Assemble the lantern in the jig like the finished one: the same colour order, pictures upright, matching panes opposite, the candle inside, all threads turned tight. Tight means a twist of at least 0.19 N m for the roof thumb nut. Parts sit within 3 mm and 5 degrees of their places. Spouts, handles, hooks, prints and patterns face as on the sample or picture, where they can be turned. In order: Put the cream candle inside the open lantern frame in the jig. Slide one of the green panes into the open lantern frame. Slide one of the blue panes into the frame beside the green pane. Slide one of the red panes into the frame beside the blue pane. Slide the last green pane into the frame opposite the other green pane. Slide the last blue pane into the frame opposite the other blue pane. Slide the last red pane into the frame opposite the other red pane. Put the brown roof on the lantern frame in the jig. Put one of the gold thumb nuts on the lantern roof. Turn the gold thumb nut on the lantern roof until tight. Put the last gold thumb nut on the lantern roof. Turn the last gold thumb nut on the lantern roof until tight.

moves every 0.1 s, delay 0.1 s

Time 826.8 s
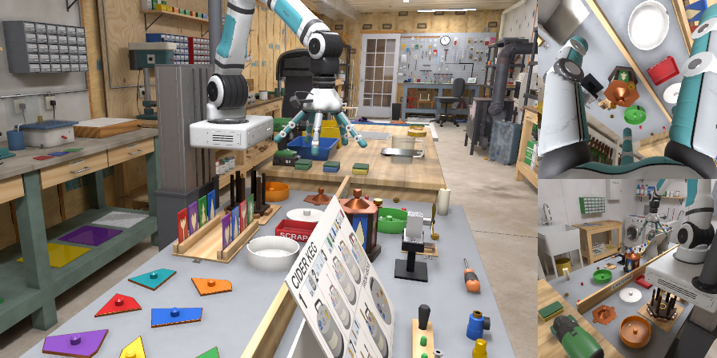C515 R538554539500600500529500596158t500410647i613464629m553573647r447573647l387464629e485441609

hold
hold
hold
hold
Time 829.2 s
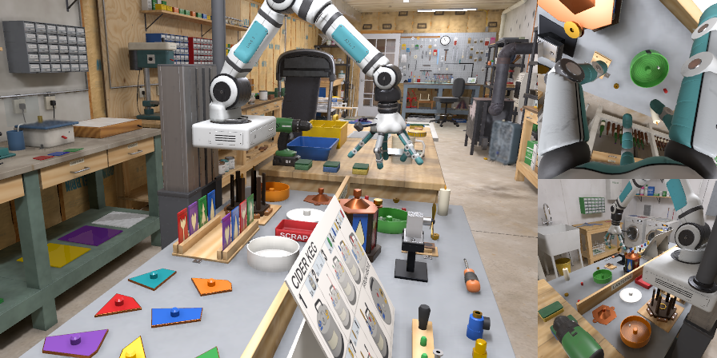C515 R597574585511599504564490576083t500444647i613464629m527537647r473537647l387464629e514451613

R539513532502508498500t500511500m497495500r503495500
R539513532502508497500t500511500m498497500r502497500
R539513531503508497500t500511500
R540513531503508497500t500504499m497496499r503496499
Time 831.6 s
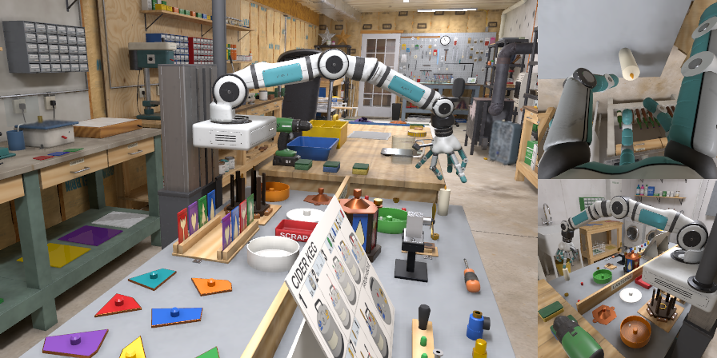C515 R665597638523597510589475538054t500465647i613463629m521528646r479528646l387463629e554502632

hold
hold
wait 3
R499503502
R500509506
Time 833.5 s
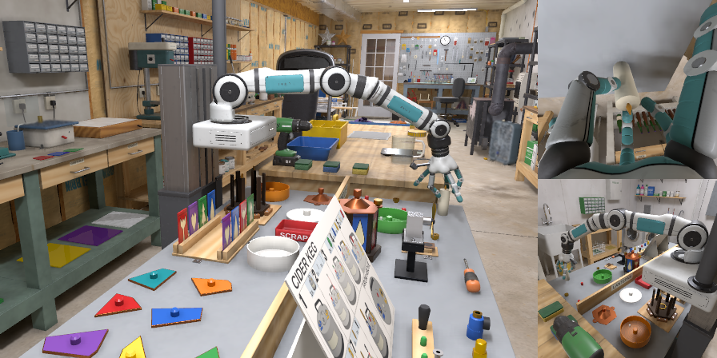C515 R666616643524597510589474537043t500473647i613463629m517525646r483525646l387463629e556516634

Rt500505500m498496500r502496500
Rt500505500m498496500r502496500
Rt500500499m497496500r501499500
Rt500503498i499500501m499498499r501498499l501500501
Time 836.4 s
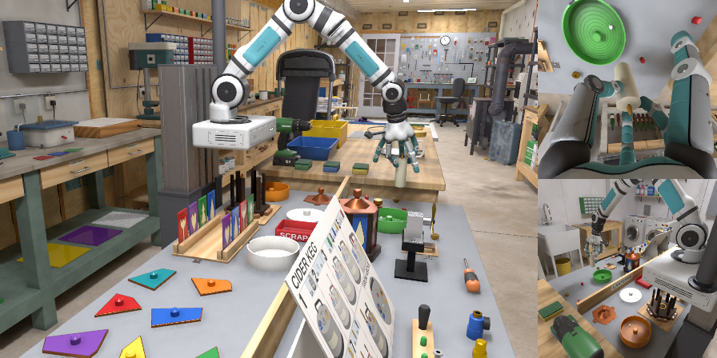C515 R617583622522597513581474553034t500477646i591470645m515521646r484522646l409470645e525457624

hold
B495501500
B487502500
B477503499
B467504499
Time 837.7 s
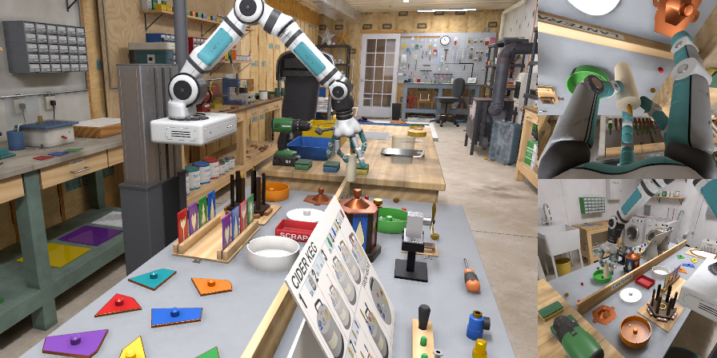C515 R569583644522597513581475552034t500477646i591470645m515521646r484522646l409470645e475457648

B438509499
Rr505494497 B442509499
B448508499
B455506499
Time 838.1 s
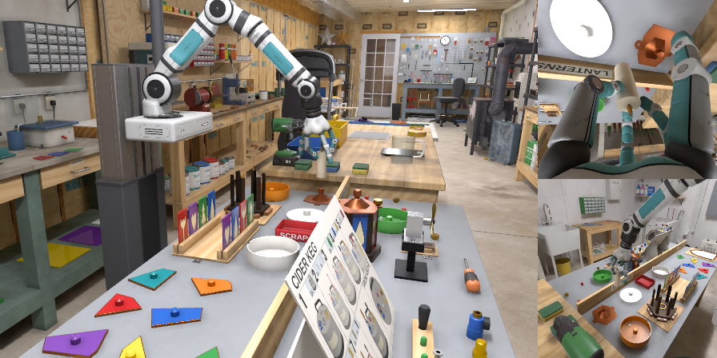C515 R547583653522597513582474552034t500477646i591470645m515521646r484522646l409470645e456457656

B464505499
B472504499
B482503500
B492501500
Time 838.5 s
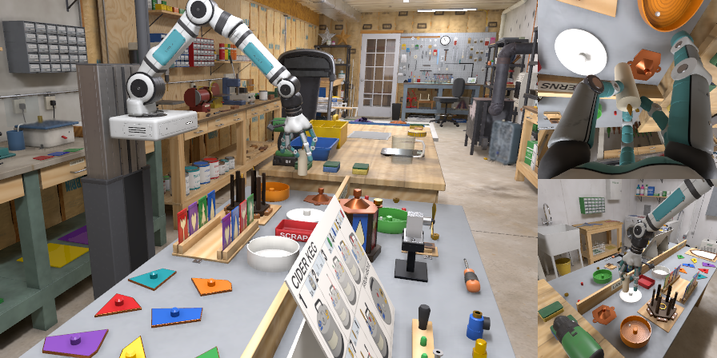C515 R532583660522597513582474552034t500477646i591470645m515521646r485522646l409470645e441457663

hold
hold
hold
hold
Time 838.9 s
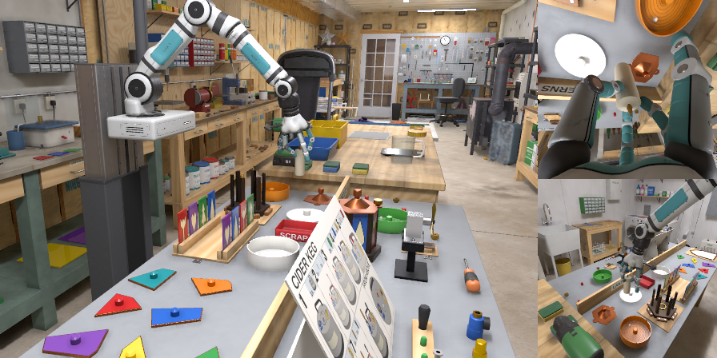C515 R531583661522597513582475552034t500477646i591470645m515521646r485522646l409470645e439457664

hold
hold
hold
R494496497
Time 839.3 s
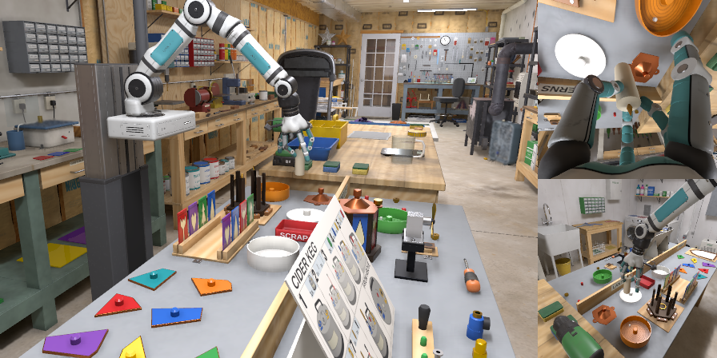C515 R530583661522597513582474552034t500477646i591470645m515521646r485522646l409470645e439457664

R488492495500499500500
R478485491500497500500
R469480488500496500500
R463477485500496500500
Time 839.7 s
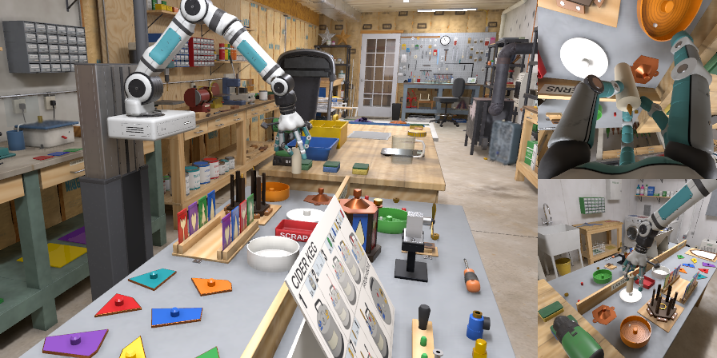C515 R524579658521597514580475554034t500477646i591470645m515521646r485522646l409470645e431451663

R459477484500495500500
R456480482501495500500
R454484482501495501500
R454489481500495501500
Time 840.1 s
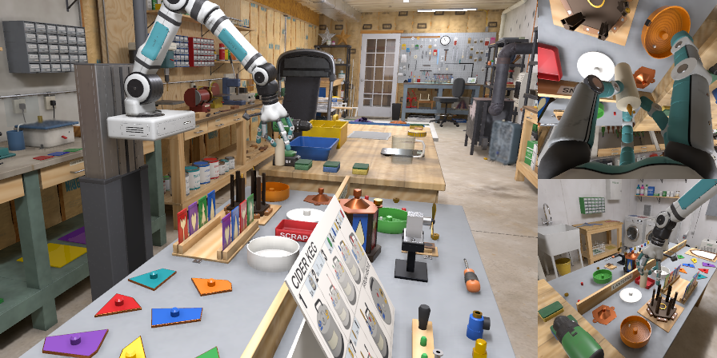C515 R506570651521596516576474559034t500477646i591470645m515521646r485522646l409470645e416443663

R454495481500495500500
R456503483500495500500
R462511485500496501500
R476523490500498501500
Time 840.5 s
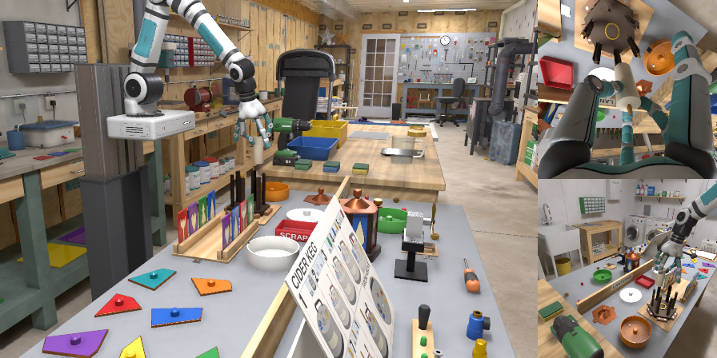C515 R487570643520596517571474565034t500477646i591470645m515521646r485522646l409470645e406440662

R489532495
R497536499
R499536500
R498531500
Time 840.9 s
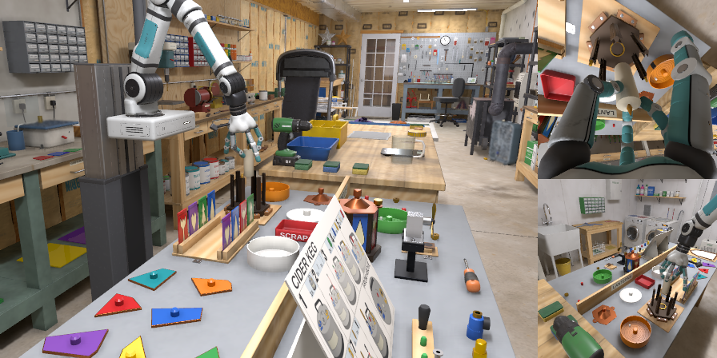C515 R483584642519597518571474566034t500477646i591470645m515521646r485522646l409470645e415444657

R498524499
R498515499
R499507500
R499502500
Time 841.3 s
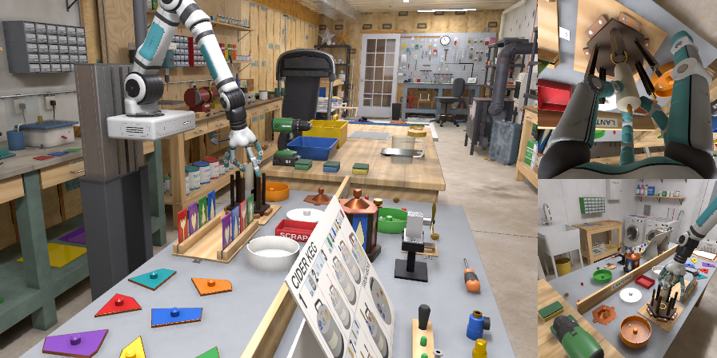C515 R482593642519597518571474566034t500477646i591470645m515521646r485522646l409470645e421447654

R499500500
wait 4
R499499500
hold
hold
R499499500
hold
hold
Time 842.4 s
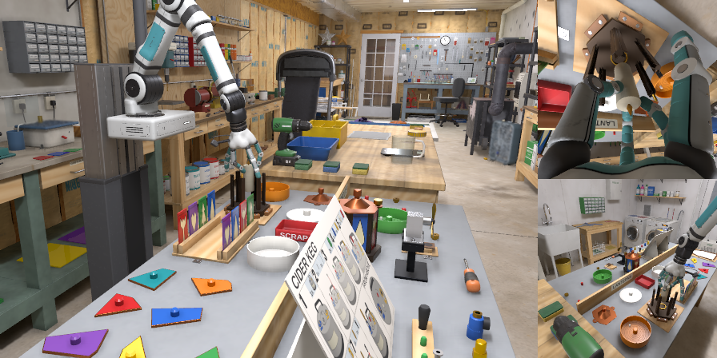C515 R482594642519597518571474566034t500477646i591470645m515521646r485522646l409470645e421447654

R498504499499500501500t500507497m495495497r506495497
R498511499498500502500
R498519499
R498523499
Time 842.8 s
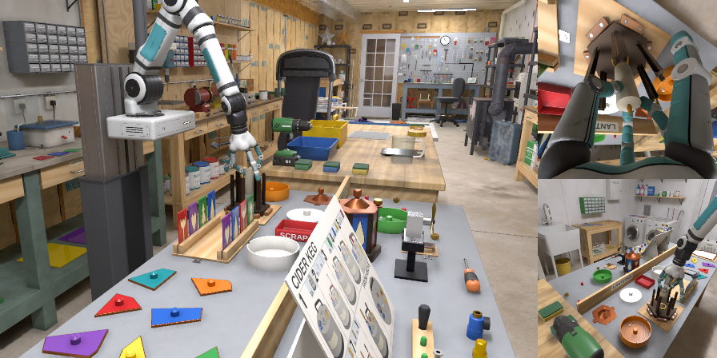C515 R482598642517597516571477566034t500477646i591470645m515521646r485522646l409470645e423448653

R498519499
R499513500
R499509500
R499508500
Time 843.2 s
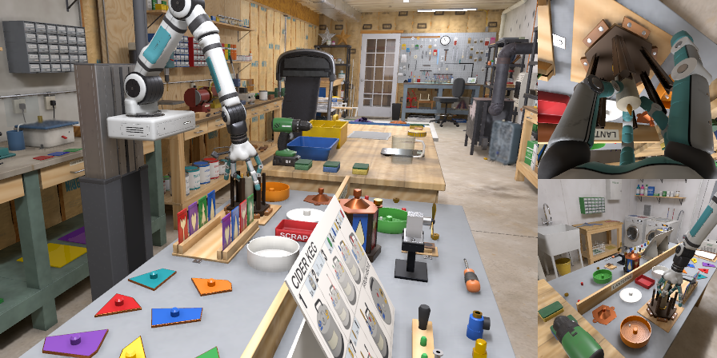C515 R482606641517597516571477566034t500477646i591470645m515521646r485522646l409470645e430453651

R499507499
R499505500
R499502500
Rr505494497
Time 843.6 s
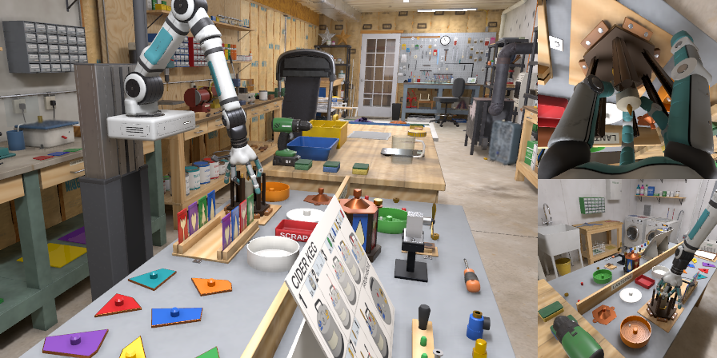C515 R482609641517597516571477566034t500477646i591470645m515521646r485522646l409470645e432455649

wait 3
Rt500505498m496496498r503495498
Rt500502499m499499499r501498499
Rt500499500m500501500r500501500
Rr500501500
Rt500499500m500501500r500501500
Rt500499500m501501500r499501500
Rt500497500m502503500r498503500
Rt500492500i507498496m504505500r496505500l493498496
Ri513496492l487496492
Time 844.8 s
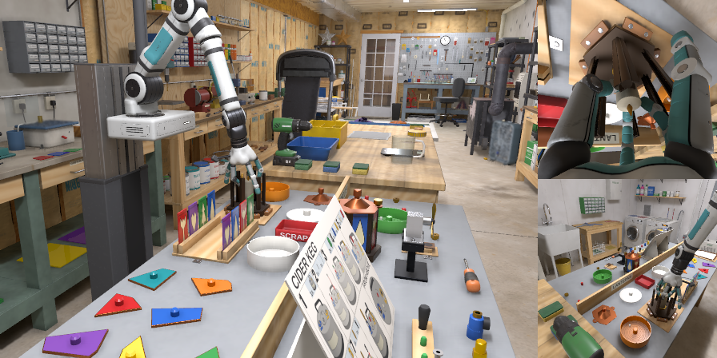C515 R482609641517597516571477566039t500475647i591470645m517523646r483524646l409470645e432455649

Ri513496492m502503500r498502500l487496492
R499500500i512496491l488496491
Ri510497492m501502501r499501501l490497492
R499498500i509497493l491497493
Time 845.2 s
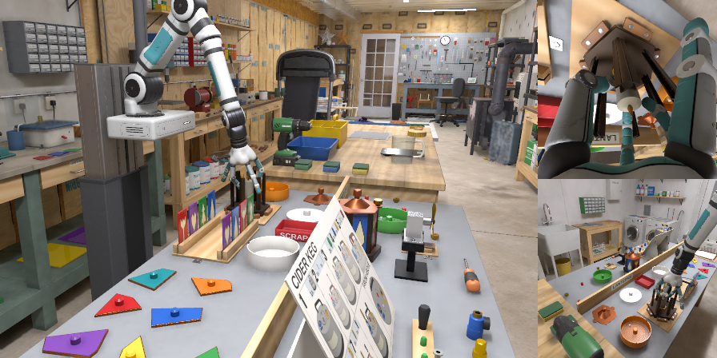C515 R482609641517597516571476566049t500467647i604466637m519526646r481526646l396466637e432455649

R499493500r499502501
R499487500500501501500i503499497m500502501l497499497
R499476500500506502500r500501500
R499467498500512504500t500501500m499499500r501498500
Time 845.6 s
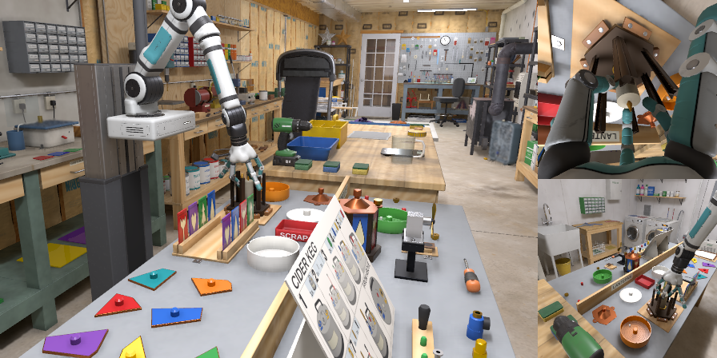C515 R482606641517597516572477566051t500467647i611464631m520527647r480528647l389464631e430454650

R500469492500516505500i504499496l496499497
R501477484500518506500t500502500i503499497m498497500l497499497
R502487476500518505500m499498499r501499499
R502494470499517505500t500505498i501500499m497496498r503496498l501501501
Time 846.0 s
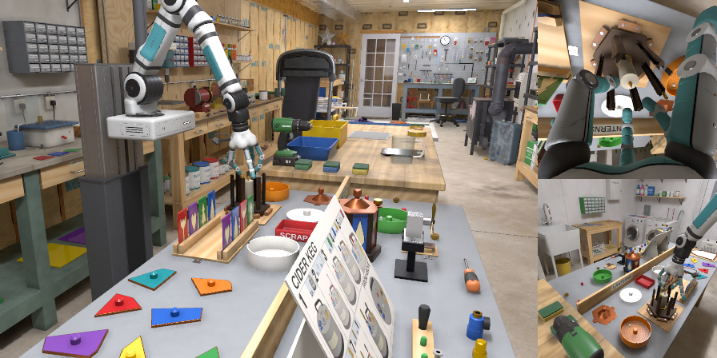C515 R482594638513598512586482548048t500468647i610464631m519526647r481526647l388464630e422448654

R502498467499517505500t500501500i503499498m499498500r501498500l499500500
R502499467499517504500t500504500m498497500r503497500
R503499466499517504500m498497501r502497501
R502498466499517504500t500504500m497496500r503496500
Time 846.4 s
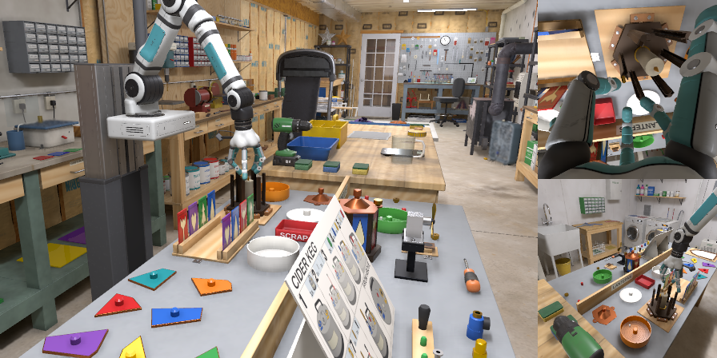C515 R484593624509599508596489524042t500471646i611464631m517524646r483524646l387463629e424450649

R502498466498517504500t500504500m497496500r503496500
R502499467498517503500t500504500m497496500r503496500
R503499467498517503500t500504500m497496500r503496500
R503499467497517503500t500504500m497496500r503496500
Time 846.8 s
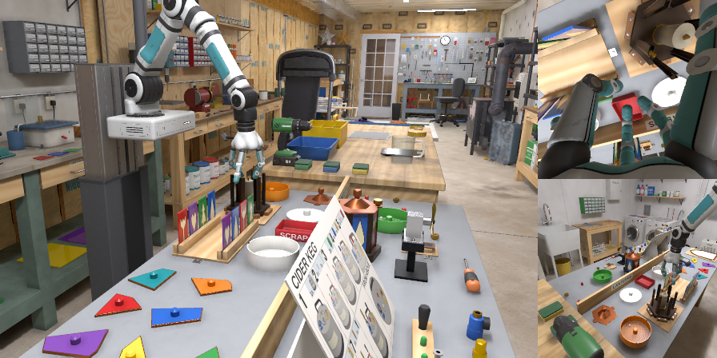C515 R485592607504600504600496495031t500477646i613463629m514519647r486519647l388464630e427454642

R502499470497515503500t500504500m497496500r503496500
R501499474498513503500t500504500m497496500r503496500
R501499482499509502500t500501499m499498499r501498499
R501499490499505500500t500505498i497501503m497496498r503496498l501500501
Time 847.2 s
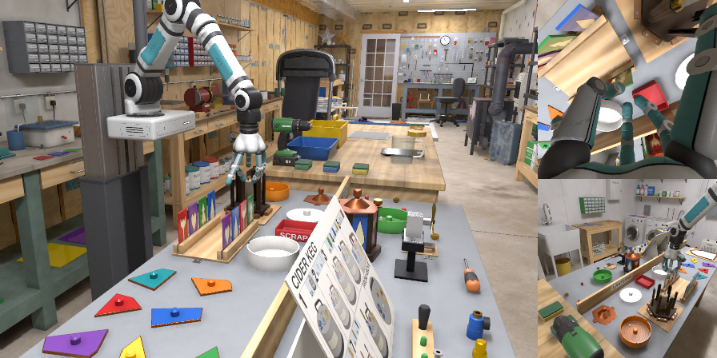C515 R487592596501600501597500475022t500481646i613463629m511515647r489515647l388464630e428457638

R500499497499502500500t500502501i501500500m499499500r501499500l499499499
R499499500t500502499i499500501m498498499r502498499l499500499
Rt500503498i496501503m497496498r503496498l501500501
Rt500499501i501500500m501501501r500501501l499500499
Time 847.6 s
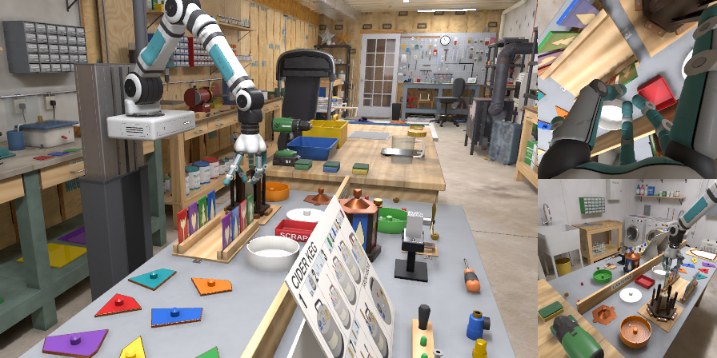C515 R487592593500600500596500471013t500485645i611464630m508512645r492512645l388464630e429458637

Rt500499502
Rt500498502
hold
Rr499500500l498499498
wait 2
R499506500l499500499
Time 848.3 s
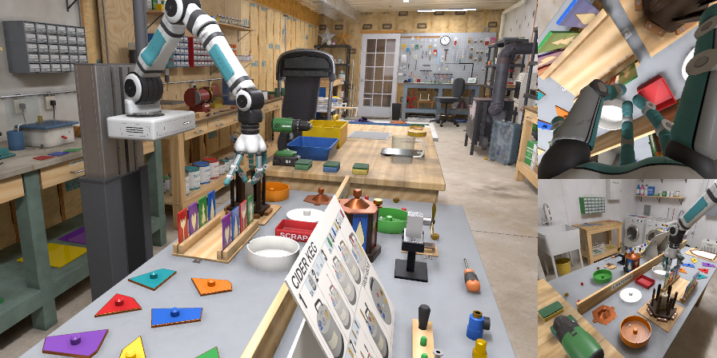C515 R487592593500600500596500471017t500484647i613464629m510513647r490513647l388463630e429458637

R499514500
R499524500
R499530500
R500528500l498499498
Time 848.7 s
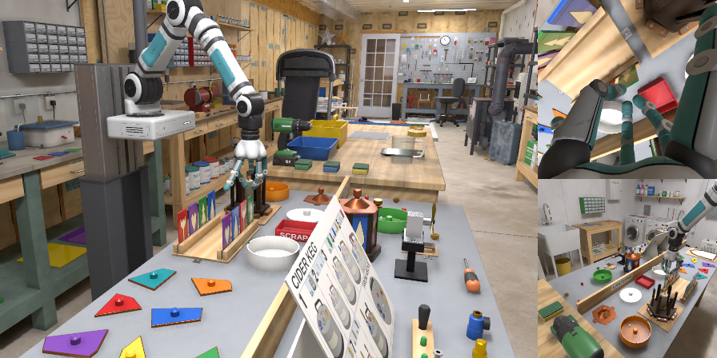C515 R487600593500600500596500471017t500484647i613464629m510513647r490513647l389464631e433463634

R500521500t500502500m498498500r501498500l498499498
R499513500t500505500m497495500r503496500
R498507500m496495500
R499504500t500505500m496495499r504496500
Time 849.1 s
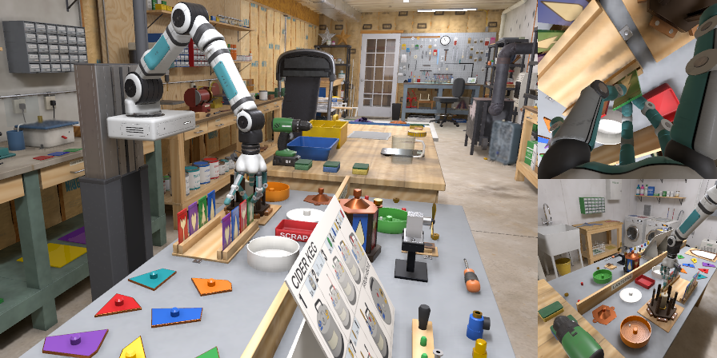C515 R487608593500600500596500471014t500485647i613464629m509512647r491512647l387463629e436467632

R499504501t500505500m496495499r504495499
Rt500505500m495494501
Rt500502500m496495502r505494502
Rt500503498m497497497r503497498
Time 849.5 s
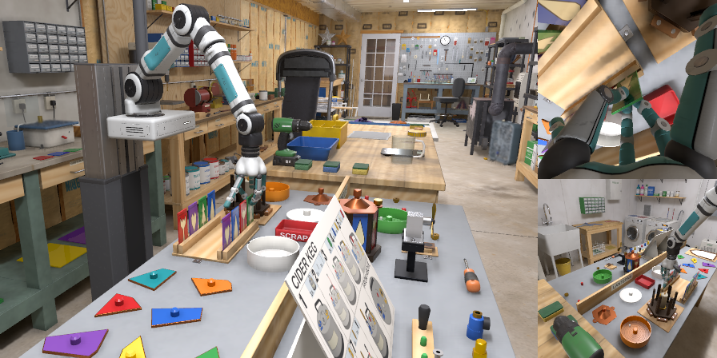C515 R487610593500600500596500471004t500490647i613464629m506508648r493508648l387463629e436468631

Rt500508494i496501504m494493491r506493493l503501502
Rt500513491i494502505m492490488r509490488l506502505
R499497500t500513492m491490490l506502505
R499493500i494502505r509489491l506502505
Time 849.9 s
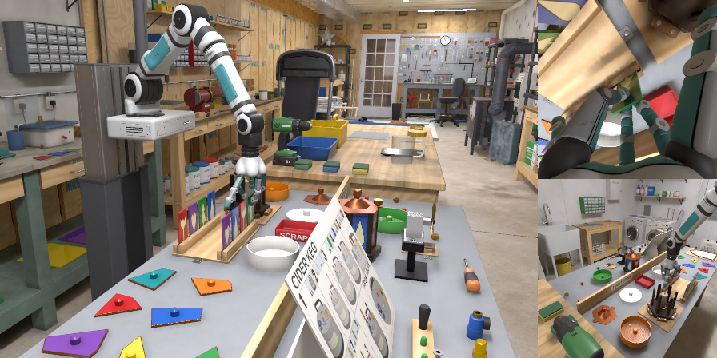C515 R487610593500600500596500471002t500492645i609465633m506507647r494507647l391464632e436468631

R499484500i494502505m491489492r508489492l506502505
R499475500i494502505l506502505
R499463500i494502504l506502504
R499454500i494502504l506502504
